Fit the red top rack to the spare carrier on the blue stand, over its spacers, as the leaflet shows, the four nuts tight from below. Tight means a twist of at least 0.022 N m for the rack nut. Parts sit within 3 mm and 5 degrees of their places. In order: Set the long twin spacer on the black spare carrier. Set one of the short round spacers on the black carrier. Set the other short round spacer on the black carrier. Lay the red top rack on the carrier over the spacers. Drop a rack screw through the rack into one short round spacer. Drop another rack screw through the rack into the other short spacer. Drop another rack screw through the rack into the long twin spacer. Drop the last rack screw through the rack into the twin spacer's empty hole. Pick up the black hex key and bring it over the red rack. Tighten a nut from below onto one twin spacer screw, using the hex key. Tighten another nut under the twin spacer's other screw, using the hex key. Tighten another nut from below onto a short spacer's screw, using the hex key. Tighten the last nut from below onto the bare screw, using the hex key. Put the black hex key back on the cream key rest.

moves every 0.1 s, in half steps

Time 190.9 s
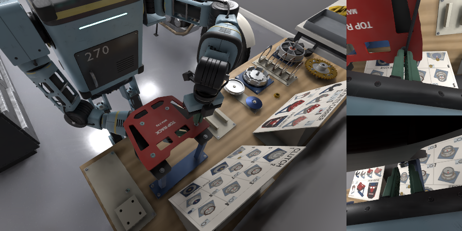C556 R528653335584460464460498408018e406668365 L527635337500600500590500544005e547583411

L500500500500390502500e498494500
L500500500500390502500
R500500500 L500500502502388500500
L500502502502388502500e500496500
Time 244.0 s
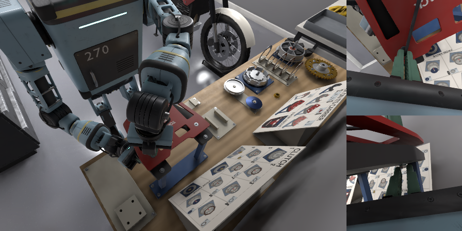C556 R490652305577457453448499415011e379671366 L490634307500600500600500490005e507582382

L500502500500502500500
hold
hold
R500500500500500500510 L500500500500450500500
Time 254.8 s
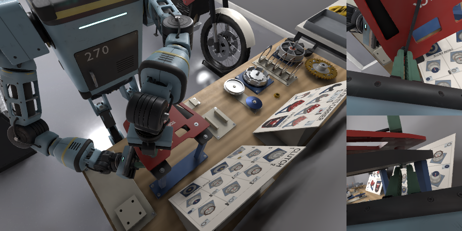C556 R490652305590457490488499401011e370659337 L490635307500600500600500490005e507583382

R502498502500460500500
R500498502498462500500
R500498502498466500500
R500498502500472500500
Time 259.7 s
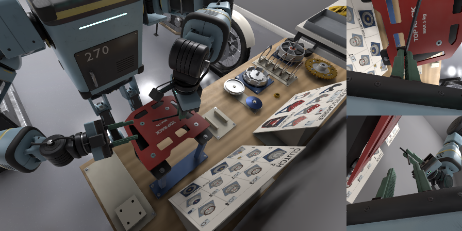C556 R478622321595497532471449581036e350628314 L514619334501600500468500595005e541571406

R581460545415490472500 L529486536500482502500
R570466538426490474500 L510496511
R537482519460494486500
R509496505
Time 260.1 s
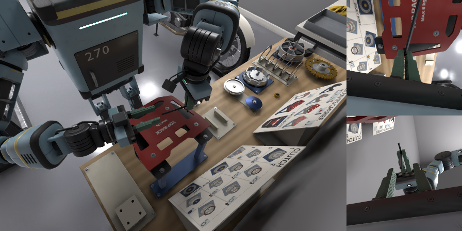C556 R493615328592500539461500592036e366628309 L518618339500600500461500592005e545571410

hold
R498500500500500500500 L498500500
hold
hold
hold
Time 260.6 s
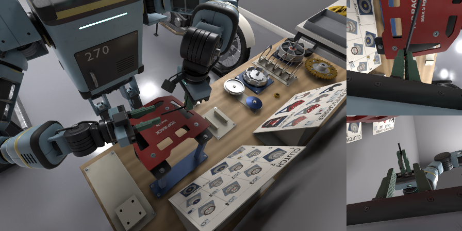C556 R492615328592500539461500592036e366628309 L517618339500600500461500592005e545571410

hold
R498500500
hold
hold
R514502498
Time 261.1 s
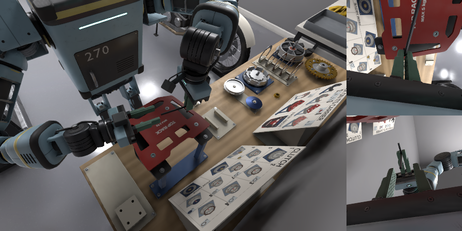C556 R492615328592500539461500592036e366628309 L517618339500600500461500592005e545571410

R526502498
R533502505
R532500512
R519500507
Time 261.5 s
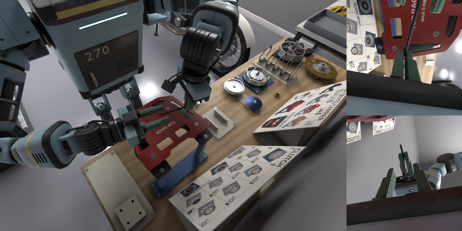C556 R499615330592500540460500592036e373628308 L518618339500600500461500592005e545571410

hold
hold
R498498500500500502465
hold
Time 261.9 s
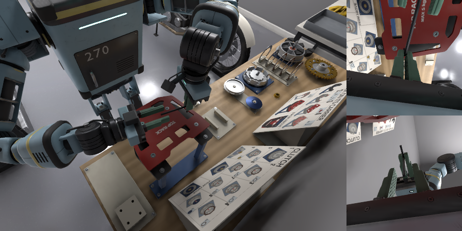C556 R499615330592500539461500592025e373628308 L517618339500600500461500592005e545571410

hold
R500502500
hold
hold
L500500500500500500520
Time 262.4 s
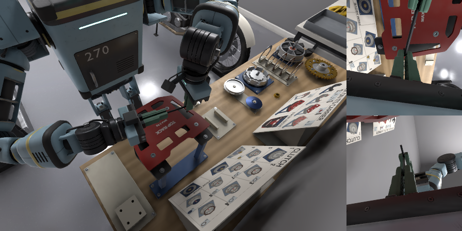C556 R499615329592500539461500592004e373628308 L517618339500600500461500592005e545571410

R500500502500500500500
R500500500
hold
L498500498
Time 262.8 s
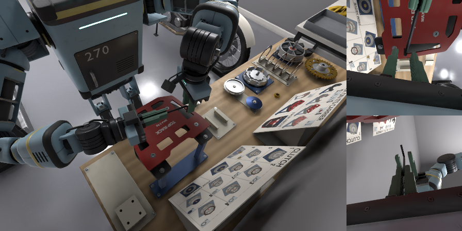C556 R499615330592500539461500592004e373628308 L517618339500600500461500592025e545571410

L483496492
R500500500507500503500 L465494485
R500500500539500517500 L459494482
R500500500575500532500 L461494483
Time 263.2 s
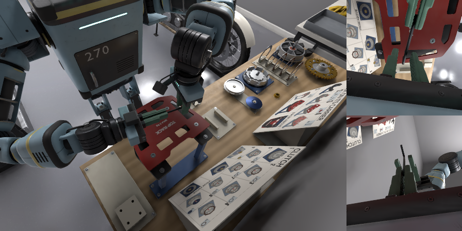C556 R499616330592500539461486591004e373626307 L511617336500600500461500592025e541570406

R500500500591500540500 L477496491
R500500500593500541500
R500500502593500541500 L500500500
R500500500593500541500
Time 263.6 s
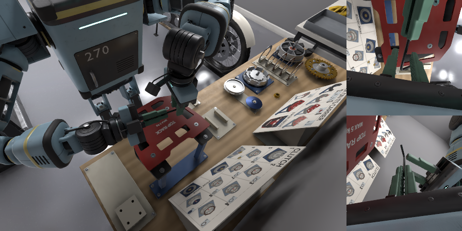C556 R499616330592500539477421556004e372620305 L508616335500600500461500592025e539570405

R500500500593498541500
R500500500586500538500
R500500500554500523500
R500500500517500508500
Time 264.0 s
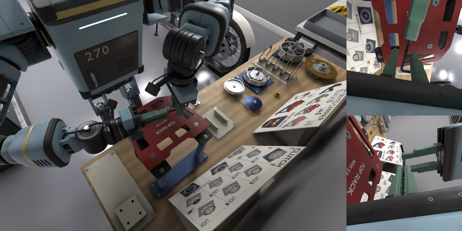C556 R499615330592500539500400501004e372616303 L508616335500600500461500592025e539570405

R500500500
hold
hold
L500502500500494500500
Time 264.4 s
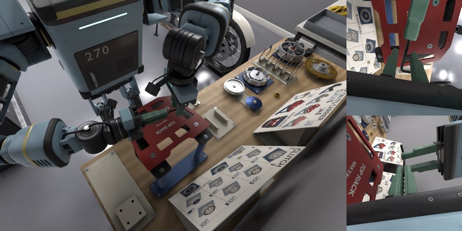C556 R499615330592500539500400500004e372615303 L508616335500600500461500592025e539570405

L500504500500490500500
L500504500500492500500
L500500500500496500476
L500500500
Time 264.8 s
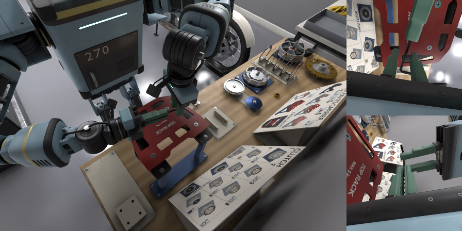C556 R499615330592500539500400500004e372615303 L508617335500600500456500590017e540570405

hold
hold
R500500502500500500531
hold
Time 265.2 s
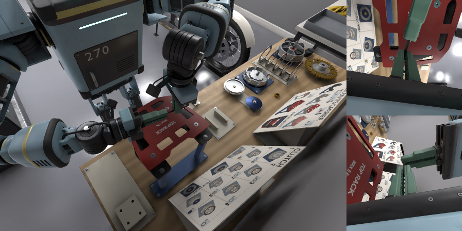C556 R499616329592500539500400501008e372615303 L508617335500600500456500590005e540570405

hold
hold
hold
hold
R494500499
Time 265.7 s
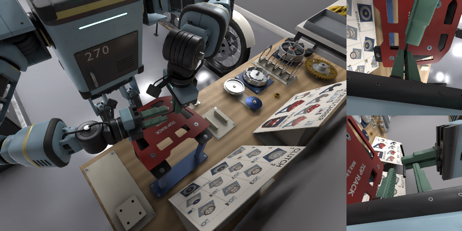C556 R499615329592500539500400501035e372615303 L508617335500600500456500590005e540570405

R470500488e470494504
R444500476e443494508 L501500508500494500500
R431498470e431496514 L514510540500462500500e529494534
R431502471e434496516 L529520577500428500500e552496567
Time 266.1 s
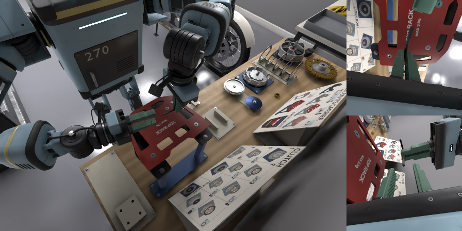C556 R489616325592501538500400500035e362614305 L509618339500600500445500583005e542570408

R434498473e436492519 L538520594500414500500e558496583
R438500475e442492518 L538524598502412502500e553500585
R461500483e465494511 L536524596502410502500e549502590
R487500494e490498503 L536522594500410502500e542504593
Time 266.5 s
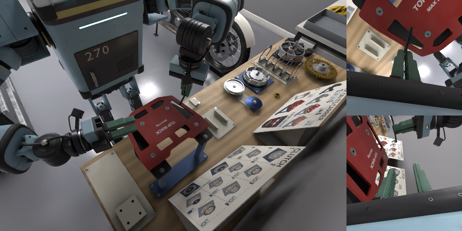C556 R476615320592501538501400501035e350612308 L517623360501600500405501531005e554570427

L535526592500410502500e535506592
L535532590502410502500e529510589
L528544581502410502500e522518580
L520552570500410500500e516522570
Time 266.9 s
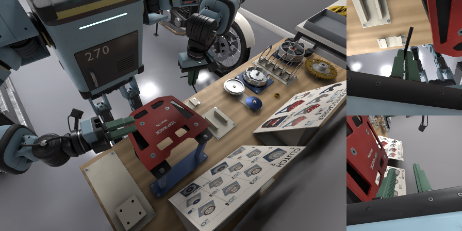C556 R476615320592501539500400501035e350612308 L524630379500600500407500463005e561572446

L514566557500412500500e512528555
L509580547502412502500e512538541
L504586540500410500500e508538529
L501594534500410500500e507542521
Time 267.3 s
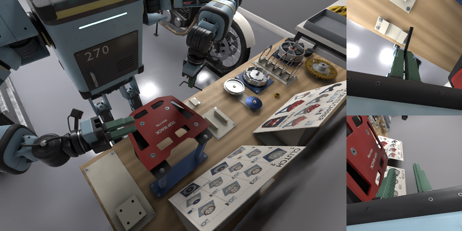C556 R476616320592501539500400500035e350612308 L526647390500600501451501413005e563580456

L498596531498412500500e505544518
L498598531498410500500e502548516
L498596531500410500500e500550514
L498596531500414502500e500550514
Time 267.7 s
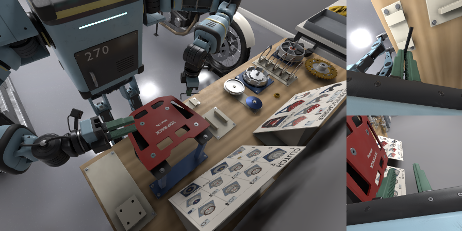C556 R476615320592501539500400501035e350612308 L526669397500600501517501401005e564590459

L498590527498422500500
L499578522500434500500
L500558514500458500500
L499544508500480500500
